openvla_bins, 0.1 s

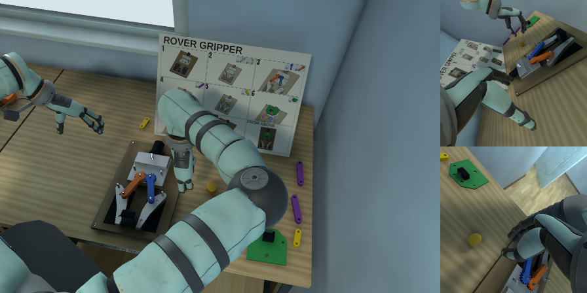R -74 77 812, 5 36 93, -13 93 -35, 23, tips 13 21 105, 18 57 105, 3 57 105. L -360 -41 845, -3 62 78, -100 4 -7, 81, tips 13 10 103, 18 -89 104, 3 -90 105. Base. Camera 785, 4 -63 -78

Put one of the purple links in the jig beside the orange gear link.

134 128 128 129 140 156 75 128 128 128 128 128 128 128 128 128 128 128 128 128 128 128 255 128 128 128 128 128 128 128 128 128 128 128 128
